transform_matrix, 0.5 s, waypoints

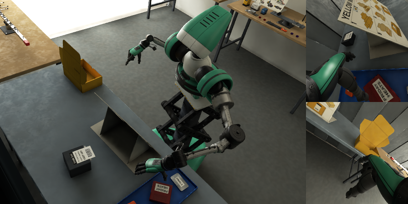R 253 -454 875, 19 4 -98, 97 17 20, 72, tips 15 -12 123, 15 105 123, 6 43 74, -10 41 66, -21 39 59. L 531 460 934, 4 7 -100, -69 72 2, 96, tips 15 21 118, 21 -115 119, 4 -115 120, -12 -116 116, -28 -112 97. Base. Camera 931 993 2059, -38 -61 -70, -90 42 12
right matrix: -0.172 0.966 0.192 0.253 0.985 0.168 0.037 -0.454 0.004 0.196 -0.981 0.875; gripper: 0.072; thumb: 0.015 -0.012 0.123; index: 0.015 0.105 0.123; middle: 0.006 0.043 0.074; ring: -0.010 0.041 0.066; little: -0.021 0.039 0.059
left matrix: -0.720 -0.693 0.041 0.531 -0.690 0.721 0.070 0.460 -0.078 0.022 -0.997 0.934; gripper: 0.096; thumb: 0.015 0.021 0.118; index: 0.021 -0.115 0.119; middle: 0.004 -0.115 0.120; ring: -0.012 -0.116 0.116; little: -0.028 -0.112 0.097
base: 0.000 0.000 0.000

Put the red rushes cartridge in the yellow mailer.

right matrix: -0.171 0.966 0.193 0.253 0.985 0.167 0.037 -0.454 0.003 0.196 -0.981 0.874; little: -0.021 0.039 0.060
left matrix: -0.593 -0.805 0.007 0.490 -0.805 0.593 0.010 0.513 -0.012 0.000 -1.000 0.901; thumb: 0.016 0.022 0.118; middle: 0.004 -0.115 0.121; little: -0.028 -0.113 0.096
